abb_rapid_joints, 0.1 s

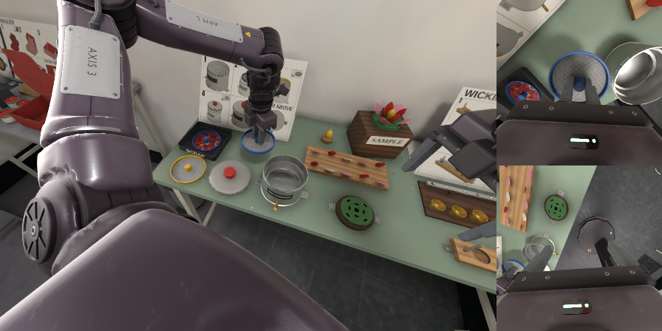R joints 158 19 -129 110 -58 55 -145, 414 -82 317, -1 0 -100, -64 -77 1, 110. L joints -48 133 36 99 -65 23 115, 495 327 126, 0 0 -100, -33 -95 0, 21. Torso joints 728. Camera 113 50 582, 47 40 -79, 64 -77 0
T_ROB_R: MoveAbsJ [157.5,18.7,-128.7,109.9,-57.7,55.3,-145.2], vmax, fine, tool0;
T_ROB_R: g_MoveTo 110.0;
T_ROB_L: MoveAbsJ [-48.1,132.7,35.9,99.5,-65.1,23.0,115.2], vmax, fine, tool0;
T_ROB_L: g_MoveTo 20.7;
Set_torso [727.9];

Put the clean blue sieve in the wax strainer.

T_ROB_R: MoveAbsJ [157.5,18.7,-128.6,109.9,-57.7,55.3,-145.1], vmax, fine, tool0;
T_ROB_L: MoveAbsJ [-48.5,134.7,41.2,104.9,-66.5,22.7,123.1], vmax, fine, tool0;
T_ROB_L: g_MoveTo 10.7;
